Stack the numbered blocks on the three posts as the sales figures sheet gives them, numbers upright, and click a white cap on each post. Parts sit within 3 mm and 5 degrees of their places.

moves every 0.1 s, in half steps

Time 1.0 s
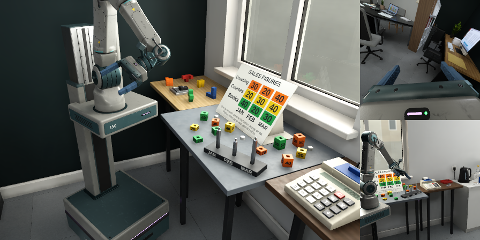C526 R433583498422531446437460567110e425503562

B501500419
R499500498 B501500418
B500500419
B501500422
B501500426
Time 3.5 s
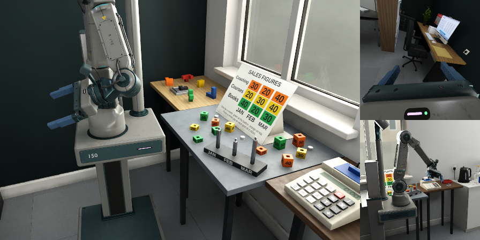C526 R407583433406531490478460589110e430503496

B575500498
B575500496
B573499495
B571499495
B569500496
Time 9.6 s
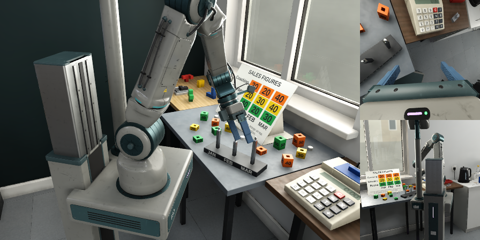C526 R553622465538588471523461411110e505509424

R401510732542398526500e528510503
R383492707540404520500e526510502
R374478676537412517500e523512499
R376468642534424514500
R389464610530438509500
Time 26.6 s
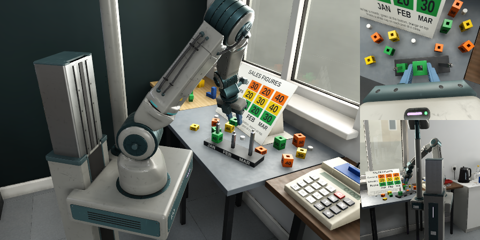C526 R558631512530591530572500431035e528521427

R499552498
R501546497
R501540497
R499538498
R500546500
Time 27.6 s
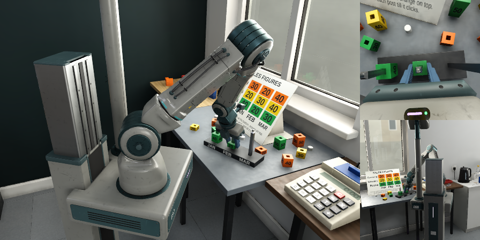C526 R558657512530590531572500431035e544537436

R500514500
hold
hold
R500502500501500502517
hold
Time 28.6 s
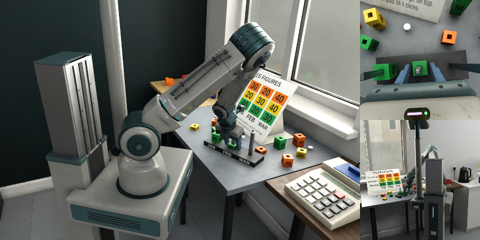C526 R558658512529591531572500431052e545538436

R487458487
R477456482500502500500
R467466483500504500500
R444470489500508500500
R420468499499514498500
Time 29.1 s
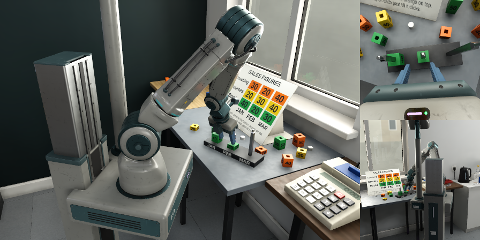C526 R548648508531590530569500427052e536528434

R408468522499518498500e466474536
R412472546501522497500
R428482570501522497500
R446492591499522498500
R473504604500524500500
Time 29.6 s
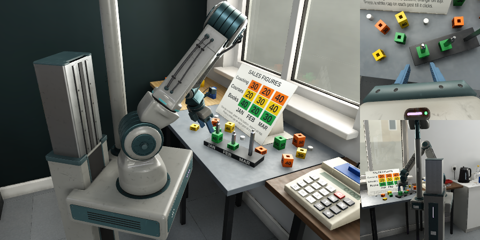C526 R530643525538589524553500415052e530527451

R497514606502524499500
R519526603501522497500e520566586
R534532596501520497500e521572577
R544534578501518497500
R544530557501514497500
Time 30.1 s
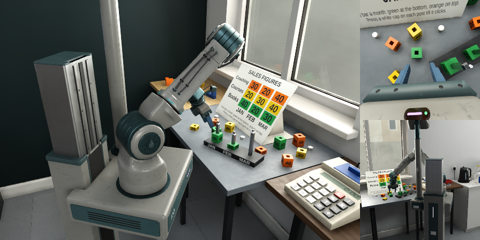C526 R535649547543589517538500407052e534543472

R535524537501508497500
R526516521502504499500
R518510511502502499500
R510506505502502499500
R503504503
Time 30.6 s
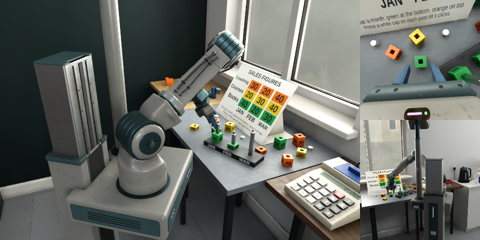C526 R542654553544588516533500406052e535549476

hold
R502500499
hold
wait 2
R508512499
R515526501500502500500
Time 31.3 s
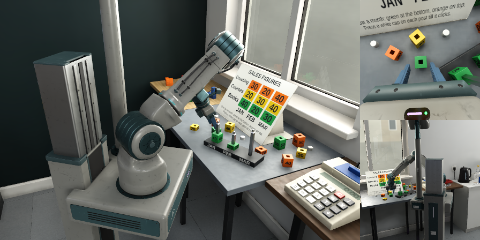C526 R542655553544588516533500406052e536550477

R520534502
R516534505
R514526504
R509518503
R504508501
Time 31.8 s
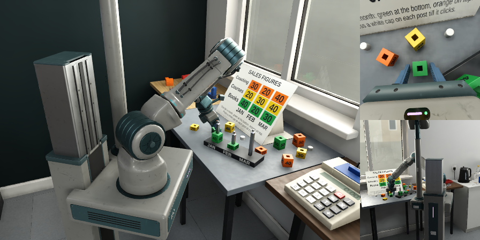C526 R546662554544588515532500405052e538555479

hold
hold
hold
R500500500500500500460
R500500500500500500460
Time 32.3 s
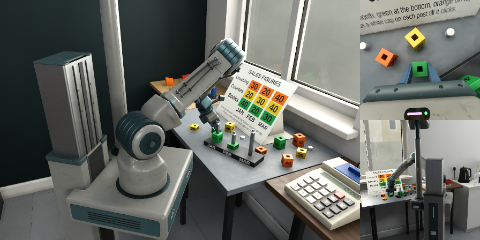C526 R547663554544588515532500405035e538555479

R500500500500500500463
hold
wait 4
R497478497e501490491
R493456492e498472480
R499432477500496500500e495450459
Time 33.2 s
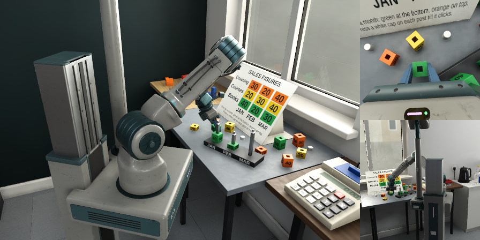C526 R546657553544588516533500405035e538553477

R510422461500492500500e495436441
R524418446500486500500e499430420
R534422436500482500500
R540430428500480500500
R540436424500480500500
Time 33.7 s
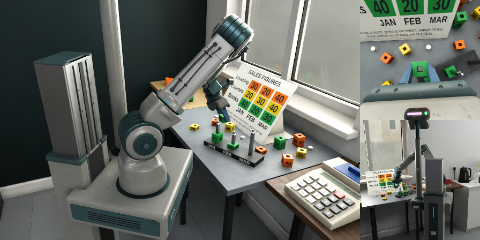C526 R553637537542588522546500411035e536535456

R542442421500478500500
R545448420500478500500
R546454415500478500500e484466392
R547460413500478500500e484474392
R547468411500478500500
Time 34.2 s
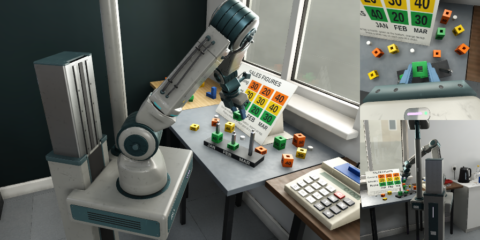C526 R565625515537588529563500422035e532524429

R545476414500480500500
R540486424500484500500
R533492439500488500500
R522496459500492500500
R514498472500496500500
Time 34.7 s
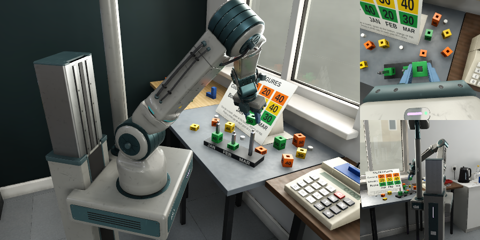C526 R573622500533588533571500430035e529524409

R509500482500498500500
R506502487500498500500
hold
R501500497
hold
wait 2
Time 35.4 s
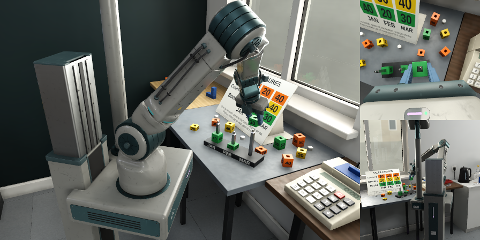C526 R574622497533588534572500431035e529524406

R498516501
R496534501
R496540501
R498534501
R499534498
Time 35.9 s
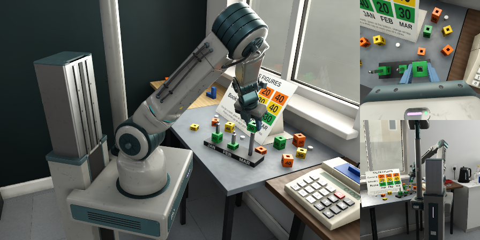C526 R574628497533588534572500431035e532526410

R499540498
R500554500e530524515
R500566500e542536514
R500572500e548546512
R500572500
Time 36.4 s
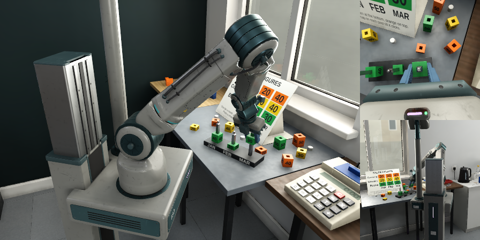C526 R574644497533588534572500431035e540533414

R500566500
R499556498
R499540498
R498524501
R500512500
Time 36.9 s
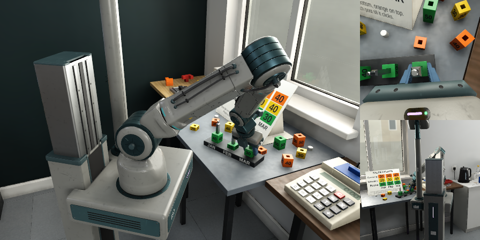C526 R574657497533588534572500431035e549544414

hold
hold
R499500498500500500517
hold
R500500500
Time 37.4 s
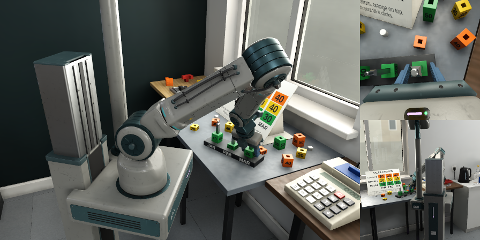C526 R574657497533588534572500431052e550544414

hold
hold
hold
R493478492
R487456485
R475452483
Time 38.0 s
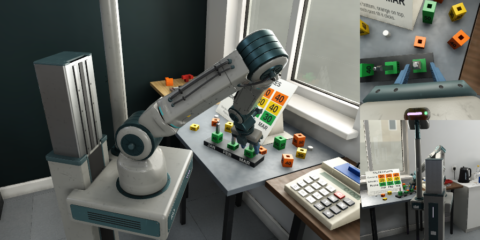C526 R572652495533588534572500431052e546540413

R464462487e466462486
R442470490
R417468498501498502500
R401472520499494503500
R400478541498492501500e484476541
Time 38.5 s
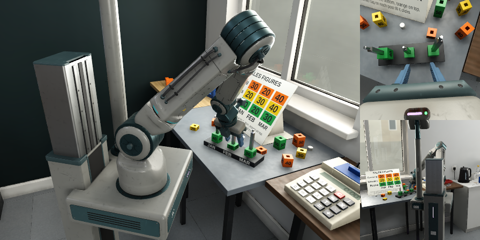C526 R553644496531588535574500432052e537530413

R404486561498490501500e498490558
R413490575499488503500e507502572
R424498588497488503500e515514585
R432506596499488503500
R441514602498488501500
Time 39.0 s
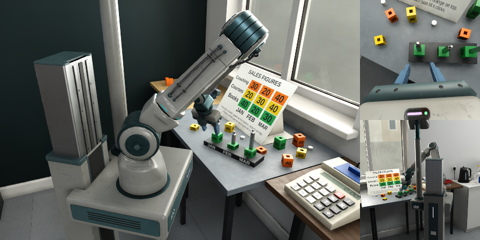C526 R532643518527589536580500440052e539531433

R446518604498486501500
R453522606499486503500
R461526605499488503500e512554595
R466528608498490501500e510560594
R472532606498490501500
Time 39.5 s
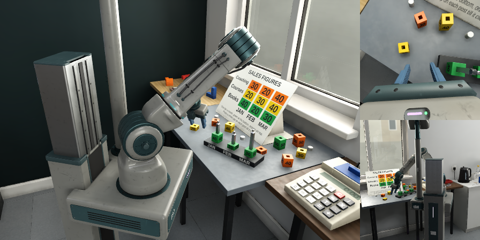C526 R521650546522590537586500449052e542544459

R478532593500490500500
R485528576501492502500
R490520554
R495514535502498499500
R497508522
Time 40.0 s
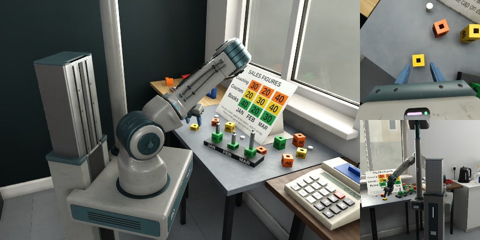C526 R518656562520591537589500454052e541554474

R501504515
hold
R500502500
hold
hold
hold
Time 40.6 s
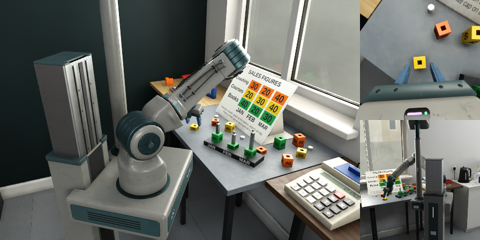C526 R518656563520590538589500453052e540555475

R504518507e507520508
R507536515500502500500e508536518
R508540516
R504526511
R502512506
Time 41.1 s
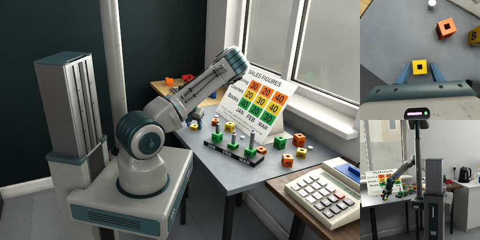C526 R520663566520591537588500453052e542561479

hold
hold
hold
hold
R500500500500500500460
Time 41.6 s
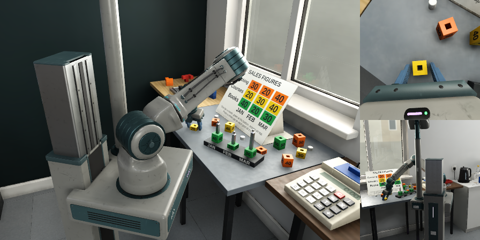C526 R520664566520590538588500453052e542562479

R500500500500500500460
R500500500500500500462
hold
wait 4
R498478494
R499454485
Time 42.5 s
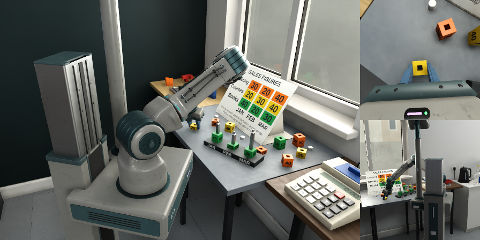C526 R520661566520590538588500453035e541561479

R507428470500502500500
R517416455500506500500e500436441
R527412441498512501500e500432429
R535416432498516501500e495430422
R541424427500518500500e491432415
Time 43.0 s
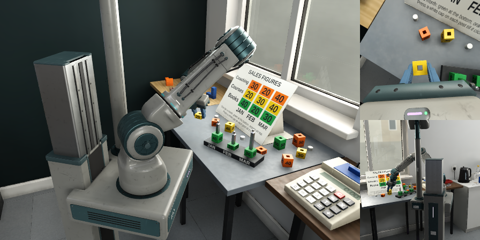C526 R524642554523591536584500446035e541544463

R548432423500518500500e490438411
R555442419498518501500e489446409
R559448417498518501500e485452410
R552458428500516500500e484462419
R542466442500512500500
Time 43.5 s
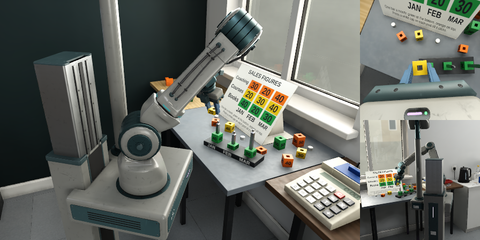C526 R539626532528590532574501433035e537530440

R531476458500508500500
R520484472
R513490483500502500500
R508494491
R504496494500502500500
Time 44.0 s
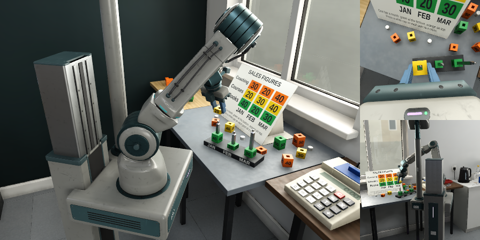C526 R543623526529591531572501431035e535527432

hold
R500500500
hold
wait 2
R498518501
R498538501
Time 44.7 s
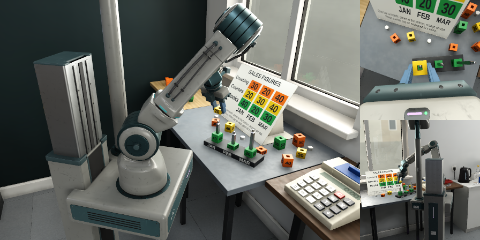C526 R543624526529591531572501430035e535527432

R497548503
R499546503
R498540501e519520519
R499536498e518520515
R499536498e516520516
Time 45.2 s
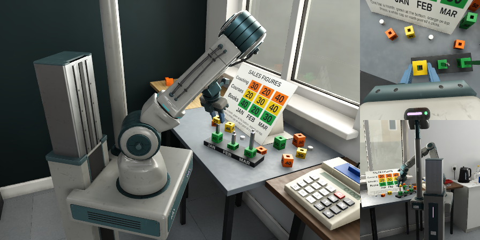C526 R543635527529591531572500430035e540532438

R498540501e516522518
R500546500e519526521
R499548498e521530520
R499540498
R500526500
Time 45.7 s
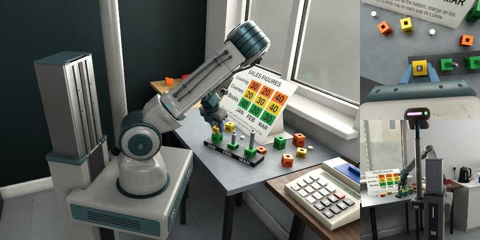C526 R543646527529591531572500431035e544539442

R500512500
hold
hold
hold
R500500500500500500517
hold
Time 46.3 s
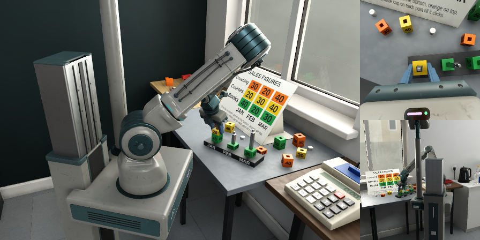C526 R543648527529590531572500431043e545540443

hold
hold
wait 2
R494476494
R489450487500502500500
R487424481499510498500
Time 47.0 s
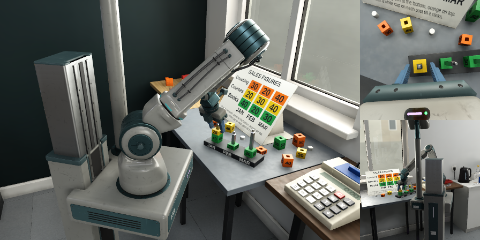C526 R542645526529590531572500430052e542535441

R495414478499520498500e448442464
R518424479500524500500
R548446478500528500500
R579472478500532500500
R598490476500536500500
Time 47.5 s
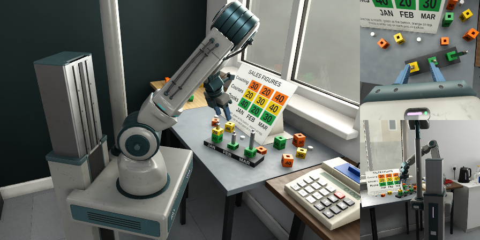C526 R550627520536590524554500416052e533526433

R603506475500538500500e522518497
R602516477501540497500e527526506
R595522482501540497500e530530513
R592526480499540498500e531532517
R591528481499540498500e532536521
